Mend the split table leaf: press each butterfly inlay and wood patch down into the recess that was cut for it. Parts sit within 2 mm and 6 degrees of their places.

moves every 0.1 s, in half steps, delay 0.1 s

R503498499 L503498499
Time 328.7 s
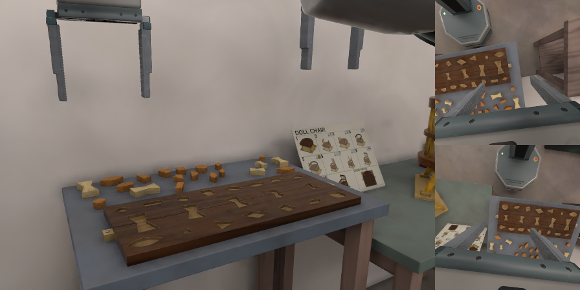C513 R566502442500600500410500456128e648446462 L454515398500600500410500456128e446459314

B503504500
B512513500
B523525500
B532535501
B536540501
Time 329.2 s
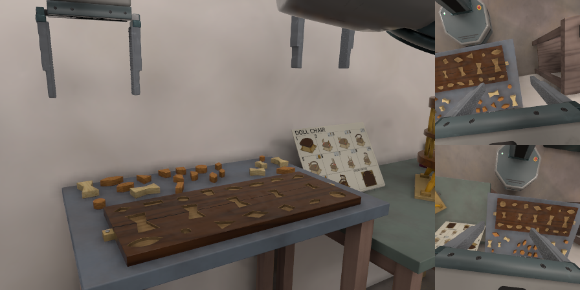C513 R555502445500600500410500456128e636446466 L443514401500600500410500456128e435459318

B536540501
B531535501
B522524501
B510511500
hold
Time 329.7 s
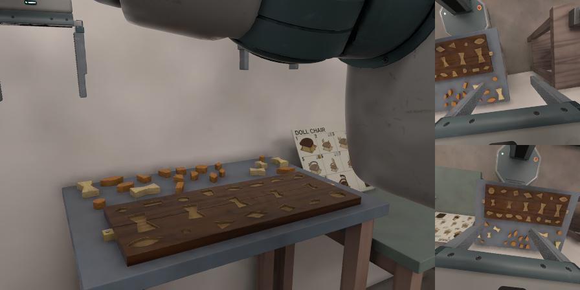C513 R533502451501600500411501455128e617446471 L421515406501600500411501455128e416459322

hold
hold
hold
hold
hold
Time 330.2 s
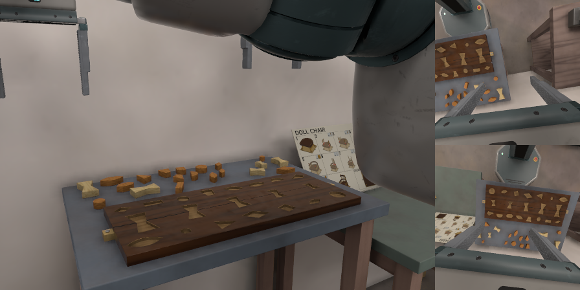C513 R534502451500600500410500455128e616446471 L423515406500600500410500455128e415459322

hold
hold
hold
hold
hold
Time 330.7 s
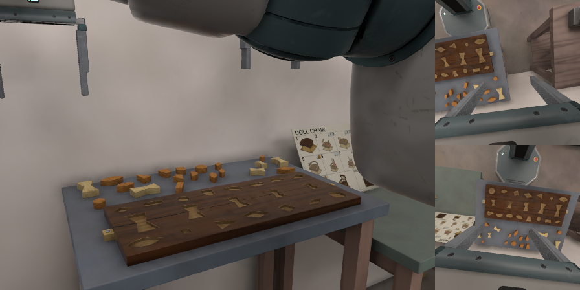C513 R534502451500600500410500455128e616446471 L423514406500600500410500456128e415459322

R483522507500494500460
R463546514500488500460
R438578523500480500460
R420596530500478500460
R411608532502474501467
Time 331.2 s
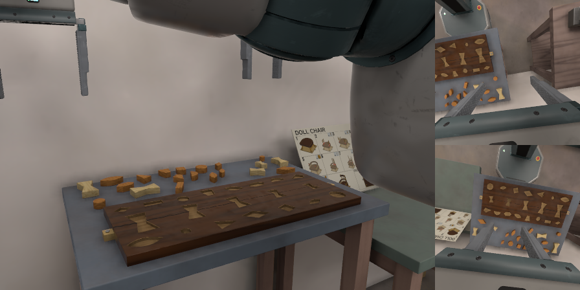C513 R528510453501600500414500449061e611450472 L423515406500600500410500455128e415459322

R407612534501474503500
R407614534501474503500e417574494
R407614534501474503500
R406614536502474501500
R406614536502474501500
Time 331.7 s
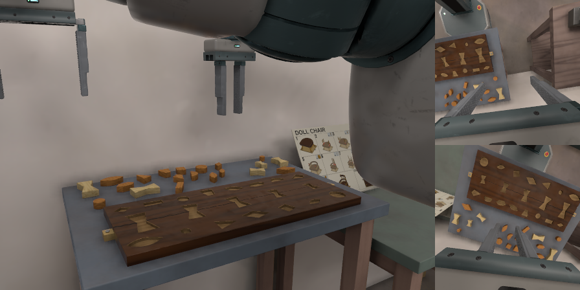C513 R507534460501600499425500434043e591467471 L423515406500600500410500455128e415459322

R406616536502474501500
R406614536503474504500
R406614536503472504500e402574455
R407612534503474504500
R416600530503476504500
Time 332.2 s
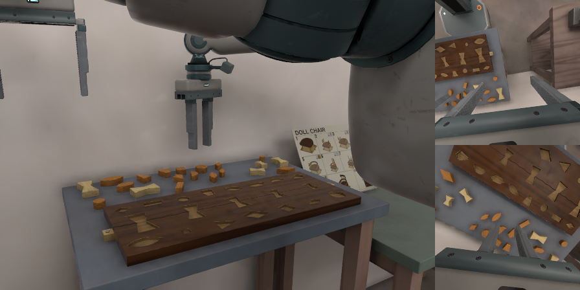C513 R488558467501600499438500421043e572482464 L423515406500600500410500455128e415459322

R431582527504478502500
R454556519504484502500
R474532511
R488514505
hold
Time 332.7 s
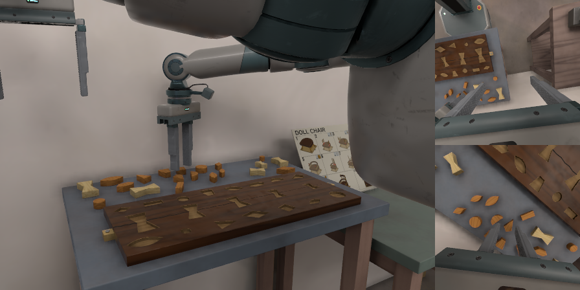C513 R478569471500600500447500415043e561490456 L423515406500600500410500455128e415459322

hold
hold
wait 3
R505494498
hold
hold
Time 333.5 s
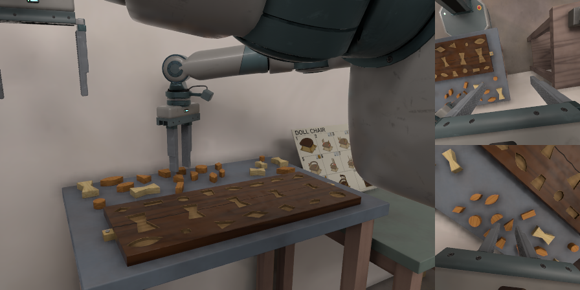C513 R477570471500600500447500415043e561490456 L423515406500600500410500455128e415459322

hold
hold
R502522496500500500493
R502542496497500501500
R502546496
R501532498
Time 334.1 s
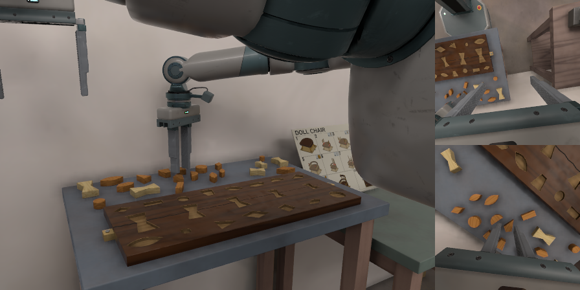C513 R478573471500600500447500415036e561494455 L423515406500600500410500455128e415459322

hold
R501504498502500501478 L506498501500500500460
R503498499 L522508518500500500460
L541522542500502500460
L563538570500502500460
